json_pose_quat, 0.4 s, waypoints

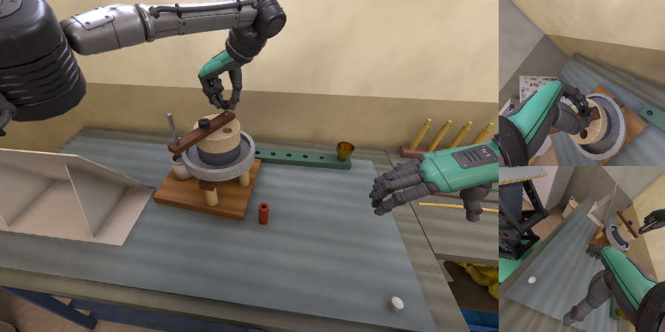R 383 -244 216, 0 0 -100, -1 100 0, 96, tips 15 -27 114, 21 120 115, 4 120 116, -13 121 113, -28 117 92. L 616 144 278, 0 0 -100, -34 -94 0, 19, tips 15 -28 124, 24 -62 126, 6 -61 125, -10 -43 56, -22 -42 51. Base. Head 8 38. Camera 124 12 539, 72 11 -68, 14 -99 -1
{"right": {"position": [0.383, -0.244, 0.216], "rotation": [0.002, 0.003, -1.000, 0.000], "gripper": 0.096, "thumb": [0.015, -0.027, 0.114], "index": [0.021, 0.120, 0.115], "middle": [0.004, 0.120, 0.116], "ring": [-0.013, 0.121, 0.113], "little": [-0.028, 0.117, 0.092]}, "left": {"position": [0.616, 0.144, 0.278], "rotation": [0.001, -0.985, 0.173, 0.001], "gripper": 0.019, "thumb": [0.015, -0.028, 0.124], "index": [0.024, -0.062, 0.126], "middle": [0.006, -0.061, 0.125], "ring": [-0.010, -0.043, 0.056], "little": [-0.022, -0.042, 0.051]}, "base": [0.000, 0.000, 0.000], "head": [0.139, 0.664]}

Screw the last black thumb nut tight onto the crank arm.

{"right": {"thumb": [0.015, -0.028, 0.114], "middle": [0.004, 0.121, 0.116], "little": [-0.029, 0.118, 0.092]}, "left": {"position": [0.616, 0.144, 0.269], "gripper": 0.004, "thumb": [0.016, -0.036, 0.123], "index": [0.023, -0.056, 0.124], "middle": [0.006, -0.058, 0.124], "little": [-0.021, -0.042, 0.051]}, "head": [0.136, 0.662]}
